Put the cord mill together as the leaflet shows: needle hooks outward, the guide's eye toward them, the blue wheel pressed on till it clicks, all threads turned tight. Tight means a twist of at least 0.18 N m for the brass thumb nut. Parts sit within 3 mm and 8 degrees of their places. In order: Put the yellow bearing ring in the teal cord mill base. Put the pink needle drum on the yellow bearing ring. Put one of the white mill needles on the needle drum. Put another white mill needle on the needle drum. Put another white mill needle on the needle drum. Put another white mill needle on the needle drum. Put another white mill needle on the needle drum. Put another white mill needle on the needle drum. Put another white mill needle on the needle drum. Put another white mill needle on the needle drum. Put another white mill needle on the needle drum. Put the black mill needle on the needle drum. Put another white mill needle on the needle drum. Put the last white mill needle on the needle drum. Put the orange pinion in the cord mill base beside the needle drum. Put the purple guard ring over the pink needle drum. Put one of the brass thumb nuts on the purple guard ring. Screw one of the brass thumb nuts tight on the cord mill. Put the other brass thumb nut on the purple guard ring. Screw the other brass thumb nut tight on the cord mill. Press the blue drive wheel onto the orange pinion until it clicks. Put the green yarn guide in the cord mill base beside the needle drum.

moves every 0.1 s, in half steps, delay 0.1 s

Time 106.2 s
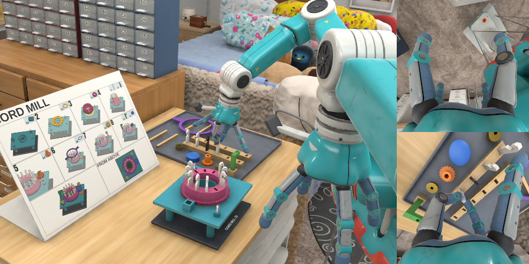C526 R526644532487599509554500584007t500489623i591500613m500510623r406500611e592554550 L549585361501600500490500600126t500573623i573500623m500427623r427500623e559546291

R493430473500526500500i496500503m500484490r507500505
R484430444498552501500i496500503
R477438417498576501500i496500503m500484491r505500503
R471450402500590500500r506500504
R470460398500596500500e393540485
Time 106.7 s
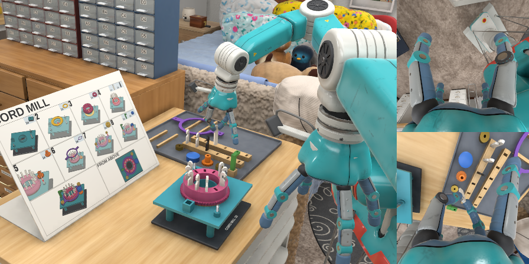C526 R522627515493599514590500544007t500490623i586500617m500510623r415500617e583558550 L549585361500600500490500600126t500573623i573500623m500427623r427500623e559545291

R469464396500598500500r506500503
R467462392500600500500r503500502
R468464390497604499500
R468462388498606501500r502500501
R471476395500600500500r501500500e410504431
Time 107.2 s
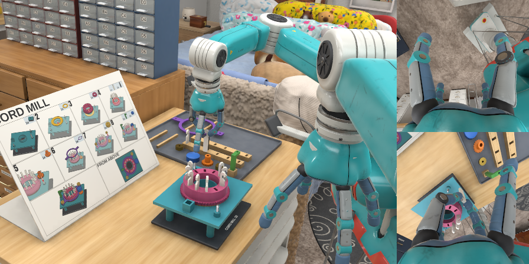C526 R514618486508599514588500453007t500490623i584500618m500510623r420500620e552566537 L549585361500600500490501600126t500573623i573500623m500427623r427500623e559546291

R474496405500592500500
R483516436500564500500r501500500
R493528473500528500500r502500501
R500522496
R503508501r503500501
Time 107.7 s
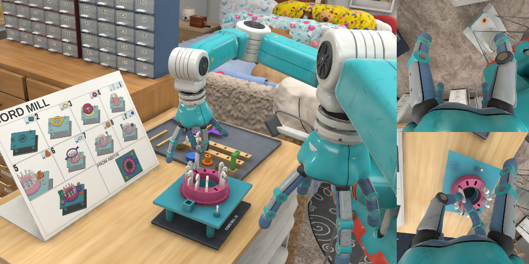C526 R510621471514599510557500418007t500490623i584500618m500510623r422500621e541568527 L549585361501600500490501600126t500573623i573500623m500427623r427500623e559546291

hold
hold
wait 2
R500498500
R500498500500502500500
hold
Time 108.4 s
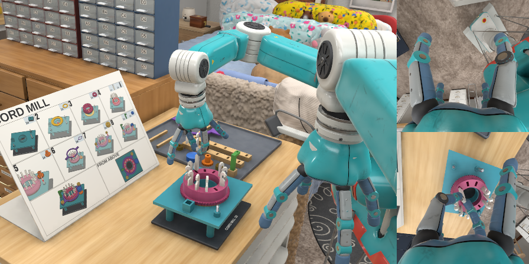C526 R510622471514599510557500418007t500490623i584500618m500510623r425500622e541568528 L549585361501600500490500600126t500573623i573500623m500427623r427500623e559546291

hold
R503504501502502499500
R501512502
R500518500502502499500
R502520499
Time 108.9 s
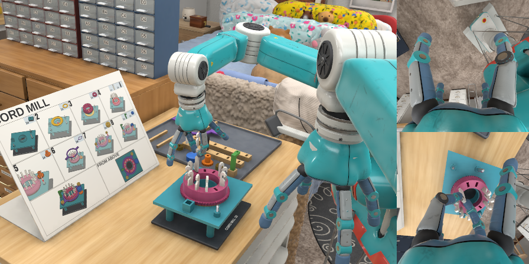C526 R510624471515598510556501417007t500490623i584500618m500510623r425500622e541570527 L549585361501600500490500600126t500573623i573500623m500427623r427500623e559546291

R502522499
R503524501
R501516502
hold
R502498499
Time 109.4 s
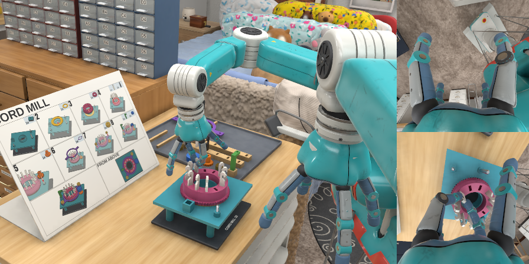C526 R510629471515598511555501417007t500490623i584500618m500510623r425500622e541572527 L549585361501600500490500600126t500573623i573500623m500427623r427500623e559546291

hold
Rt500509495m500487493
Rt500503499m500496498
Rt500499500m500501500
Rt500498500m500502500
Rt500497500m500503500
Rt500496500m500504500
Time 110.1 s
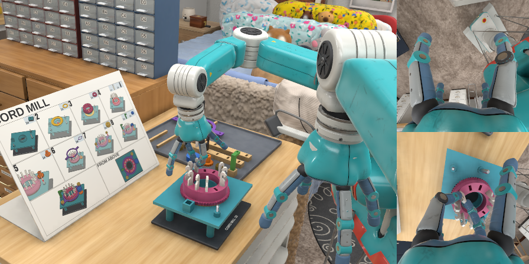C526 R510629471515598511555501417011t500488623i584500618m500512624r425500622e540572527 L549585361501600500490500600126t500573623i573500623m500427623r427500623e559546291

Rt500492500i506500496m500508500r490500495
Rt500494500i505500496r488500494
Ri509500493m500505500r485500492
Rr488500492
R500494500r491500493
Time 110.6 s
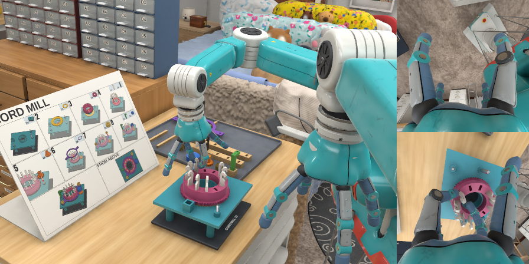C526 R510630471515598511555501417025t500481623i588500615m500519623r412500615e540572527 L549585361501600500490500600126t500573623i573500623m500427623r427500623e559546291

R501480502i504500497r494500495
R503464503500496500500i503500497
R507446517500484500500i503500497r497500497
R508440536500470500500i503500497r497500497
R512460566500444500500i504500496r497500497
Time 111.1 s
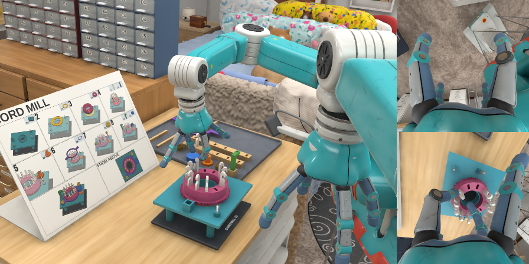C526 R510621474514598512562501422026t500480623i592500612m500520623r406500611e543567530 L549585361501600500490500600126t500573623i573500623m500427623r427500623e559546291

R518488592500420500500r498500498
R521508606498408501500
R520516608498406501500
R520520608500404500500r498500498
R519522607500404500500
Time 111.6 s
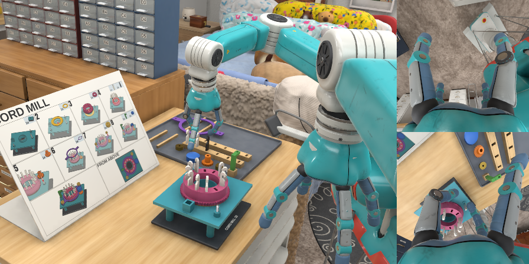C526 R514621500502599516599500487026t500480623i592500612m500520623r407500611e566563545 L549585361501600500490500600126t500573623i573500623m500427623r427500623e559546291

R519520607500406500500
R519520605500408500500r498500498
R518526603502410499500
R516534599502414499500r498500498
R514548576500434500500r498500498
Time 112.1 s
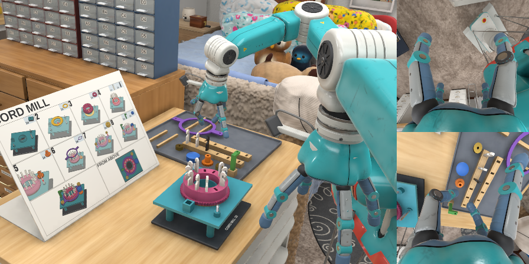C526 R518628528490599512575500566026t500480623i592500612m500520623r409500613e589555550 L549585361501600500490500600126t500573623i573500623m500427623r427500623e559546291

R509560548500458500500
R505552522502480499500
R502536506502492499500
R500516500
R500504500
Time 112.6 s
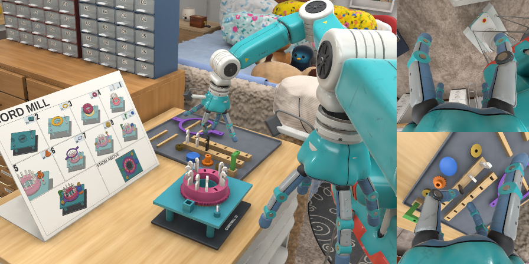C526 R519641537487599509553499585026t500480623i592500612m500520623r410500614e589557551 L549585361501600500490500600126t500573623i573500623m500427623r427500623e559546291

R502500499
hold
hold
hold
R500508500t500506500m500494500r494500495
